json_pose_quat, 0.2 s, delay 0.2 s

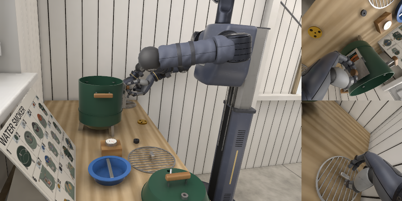R 492 -405 812, 0 1 -100, 98 20 0, 34, tips 15 22 124, 23 72 125, 6 72 125, -10 40 66, -21 39 60. L 467 -25 973, 98 19 2, -2 -3 100, 13, tips 15 -33 124, 24 -63 125, 7 -60 125, -10 -43 56, -22 -42 51. Base. Camera 474 1062 1251, -11 -95 -30, -99 9 8
{"right": {"position": [0.492, -0.405, 0.812], "rotation": [0.002, -0.633, -0.774, -0.003], "gripper": 0.034, "thumb": [0.015, 0.022, 0.124], "index": [0.023, 0.072, 0.125], "middle": [0.006, 0.072, 0.125], "ring": [-0.010, 0.040, 0.066], "little": [-0.021, 0.039, 0.060]}, "left": {"position": [0.467, -0.025, 0.973], "rotation": [0.449, 0.451, 0.535, 0.557], "gripper": 0.013, "thumb": [0.015, -0.033, 0.124], "index": [0.024, -0.063, 0.125], "middle": [0.007, -0.060, 0.125], "ring": [-0.010, -0.043, 0.056], "little": [-0.022, -0.042, 0.051]}, "base": [0.000, 0.000, 0.000]}

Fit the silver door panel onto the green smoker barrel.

{"right": {"gripper": 0.035, "little": [-0.021, 0.039, 0.059]}, "left": {"position": [0.467, -0.025, 0.944], "rotation": [0.443, 0.456, 0.541, 0.550], "gripper": 0.000, "thumb": [0.016, -0.050, 0.119], "index": [0.022, -0.054, 0.122], "middle": [0.006, -0.053, 0.122], "little": [-0.021, -0.042, 0.051]}}
